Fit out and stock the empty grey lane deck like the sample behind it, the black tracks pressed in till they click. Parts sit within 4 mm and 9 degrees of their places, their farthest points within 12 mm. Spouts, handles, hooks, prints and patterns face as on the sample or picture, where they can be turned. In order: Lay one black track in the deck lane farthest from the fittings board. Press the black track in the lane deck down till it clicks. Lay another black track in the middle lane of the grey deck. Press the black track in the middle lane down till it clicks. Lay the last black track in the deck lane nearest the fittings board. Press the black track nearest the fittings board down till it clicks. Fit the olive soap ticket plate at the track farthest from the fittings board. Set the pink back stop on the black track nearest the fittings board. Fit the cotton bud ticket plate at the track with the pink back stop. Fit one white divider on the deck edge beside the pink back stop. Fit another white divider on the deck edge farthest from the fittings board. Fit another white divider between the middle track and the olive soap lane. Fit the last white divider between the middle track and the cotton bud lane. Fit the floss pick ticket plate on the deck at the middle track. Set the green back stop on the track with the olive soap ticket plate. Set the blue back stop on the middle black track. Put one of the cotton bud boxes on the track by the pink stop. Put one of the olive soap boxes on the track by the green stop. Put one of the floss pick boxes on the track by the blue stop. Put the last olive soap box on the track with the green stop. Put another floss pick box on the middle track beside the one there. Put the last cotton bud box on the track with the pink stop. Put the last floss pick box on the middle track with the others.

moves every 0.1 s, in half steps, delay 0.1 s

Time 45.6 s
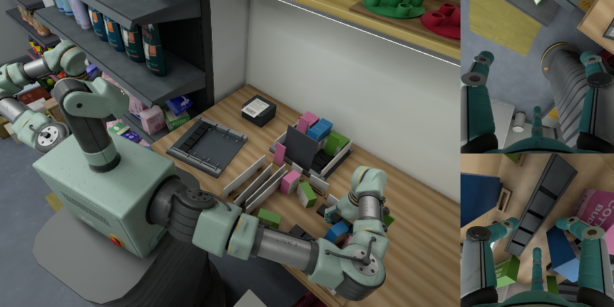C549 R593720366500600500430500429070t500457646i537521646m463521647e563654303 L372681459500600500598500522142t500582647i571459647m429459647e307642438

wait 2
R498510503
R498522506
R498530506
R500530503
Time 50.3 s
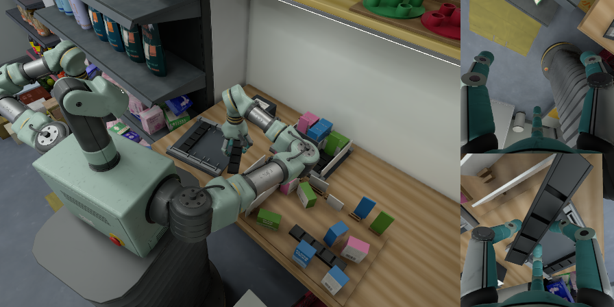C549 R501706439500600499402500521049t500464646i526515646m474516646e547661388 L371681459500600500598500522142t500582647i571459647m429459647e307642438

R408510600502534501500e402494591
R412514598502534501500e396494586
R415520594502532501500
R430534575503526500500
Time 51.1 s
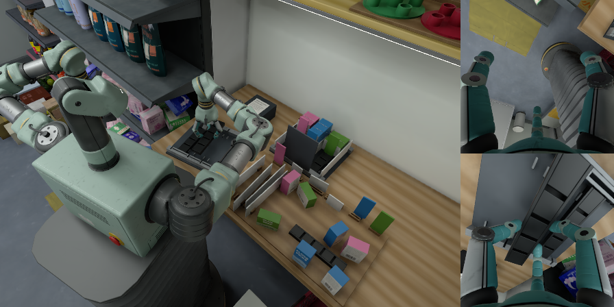C549 R475716468500600500414500551049t500464646i526515646m474516646e518662412 L371681459500600500598500522142t500582647i571459647m429459647e307642438

hold
hold
R500498497500500500500
hold
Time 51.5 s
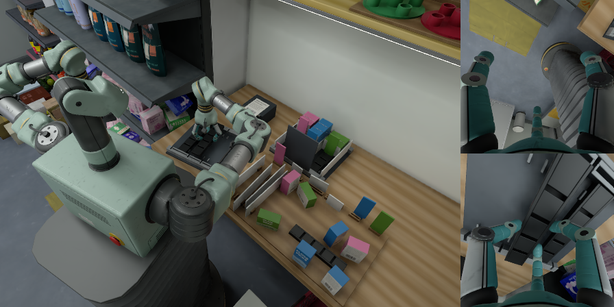C549 R475719468500600500414500552049t500464646i526515646m474516646e517664412 L371681459500600500598500522142t500582647i571459647m429459647e307642438

hold
hold
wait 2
R504496495
hold
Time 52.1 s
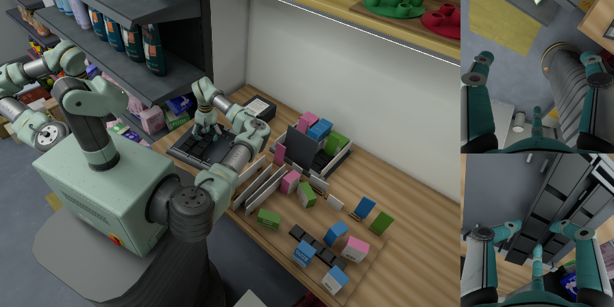C549 R474720468500600500414500552049t500464646i526515646m474516646e517664412 L371681459500600500598500522142t500582647i571459647m429459647e307642438

hold
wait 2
R502502494498502499500
R503506492497504500500
R503510492
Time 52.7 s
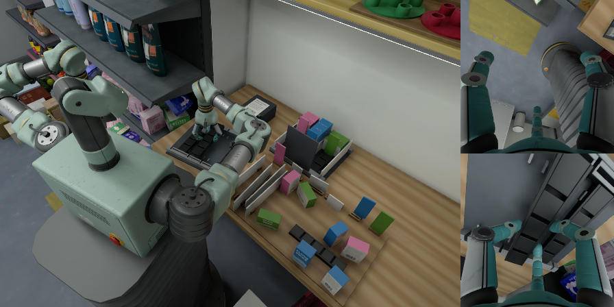C549 R475720468500600500414500552049t500464646i526515646m474516646e518664412 L371681459500600500598500522142t500582647i571459647m429459647e307642438

R504510495
R502512497
R502516497
R500520497
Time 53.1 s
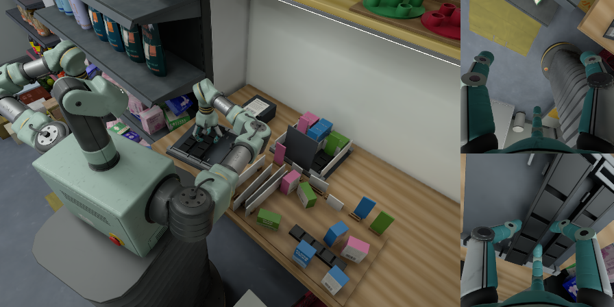C549 R475722468499600499415500553049t500464646i526515646m474516646e517665411 L371681459500600500598500522142t500582647i571459647m429459647e307642438

R500520497
R500514497
hold
hold
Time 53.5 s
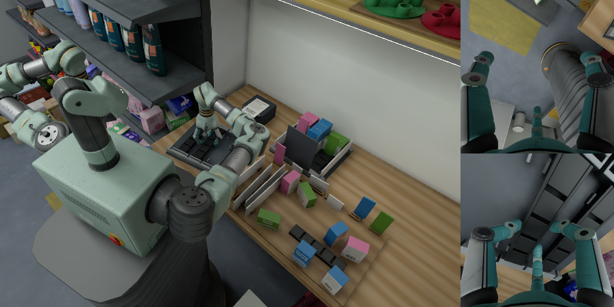C549 R475725468499600498415500553049t500464646i526515646m474516646e517667411 L371681459500600500598500522142t500582647i571459647m429459647e307642438

hold
Rt500510498i498495499m504494499
Rt500503500i500498500m501498500
Rt500499500i501500500m499500500
Rt500498500i502501500m498501500
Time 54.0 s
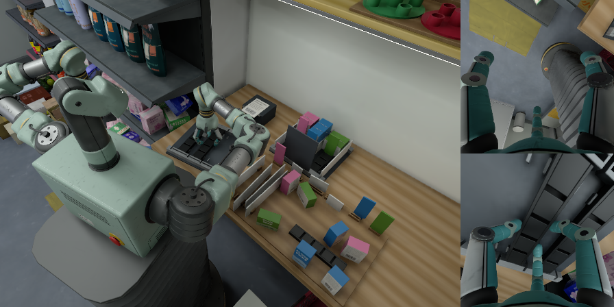C549 R475726468500600499415500553050t500463647i526515646m474516646e517668411 L371681459500600500598500522142t500582647i571459647m429459647e307642438

Rt500497500i503502500m497501500
Rt500497500i504502500m496502500
Rt500494499i509505500m492504500
Rt500497499m493504500
Rt500499500i506503501m494502501
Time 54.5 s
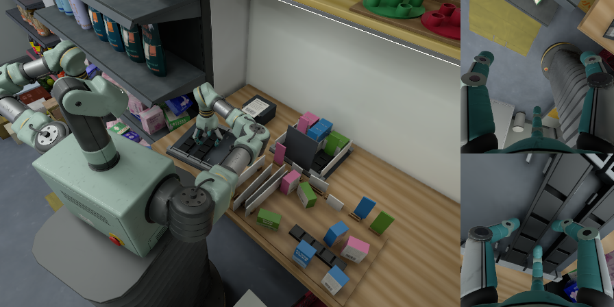C549 R475726468500600499415500553060t500458647i531518646m469519646e517668411 L371681459500600500598500522142t500582647i571459647m429459647e307642438

hold
R501494496m498500500
R501482496
R502468494
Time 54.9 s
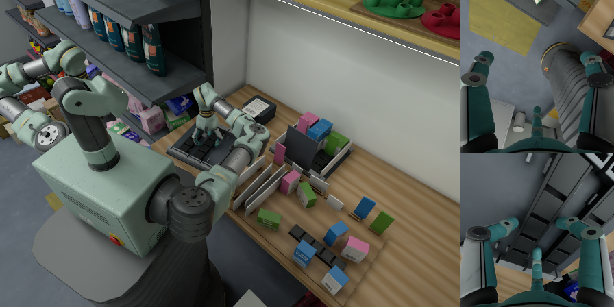C549 R475726468500600499415500553070t500457647i537521647m463521647e517668411 L371681459500600500598500522142t500582647i571459647m429459647e307642438

R510464487
R517468478501498498500
R526478467
R530490462503496500500
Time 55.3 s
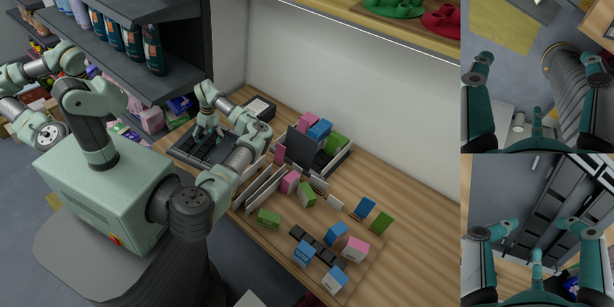C549 R477721466500600499415500553070t500457647i537521647m463521646e519665410 L371681459500600500598500522142t500582647i571459647m429459647e307642438

R526504467
R516516477
R507524488
R502528494
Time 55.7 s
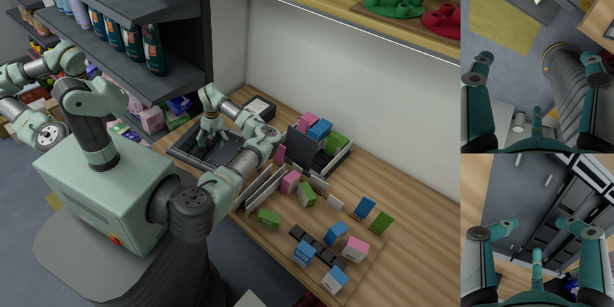C549 R481722461500600500414500552070t500457647i537521647m463521646e525665407 L371681459500600500598500522142t500582647i571459647m429459647e307642438

R502530497
R502536497i500501500m500501501
R502536497
Rm500502502
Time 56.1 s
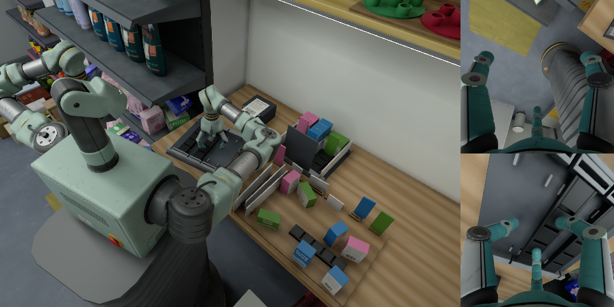C549 R480723461499600501414498551069t500457647i538520645m463520645e526667406 L371681459500600500598500522142t500582647i571459647m429459647e307642438

R504534495i499503502m500503502
R504530495i498503503
R504518495m499504503
R504504495i498504504
